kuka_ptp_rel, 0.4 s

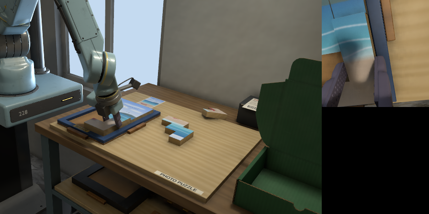R joints 14 40 14 116 19 34 52, 514 43 55, -1 38 -93, 100 1 0, 39. Torso joints 510. Base. Camera 1070 -578 456, -51 77 -38, 82 57 8

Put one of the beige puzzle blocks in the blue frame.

PTP_REL {A1 0.06, A2 1.09, A3 0.19, A4 0.03, A5 0.62, A6 -1.26, A7 -0.24}
GRIP(28.9)
